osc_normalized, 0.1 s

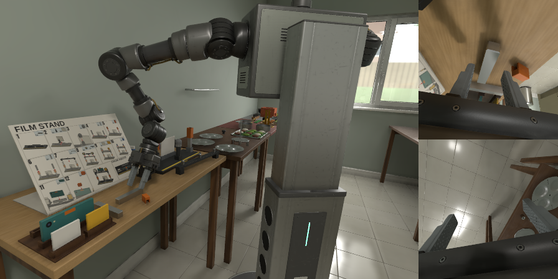R 543 -250 369, 0 0 -100, 0 100 0, 110. L 77 547 44, -41 29 -87, -58 -82 0, 46. Camera -753 397 417, 96 -14 -23, -13 -99 4

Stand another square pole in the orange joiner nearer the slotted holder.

[0.000, 0.000, 0.000, 0.000, 0.000, 0.000, -1.00, 0.005, -0.003, -0.014, 0.001, 0.001, -0.014, 0.17]
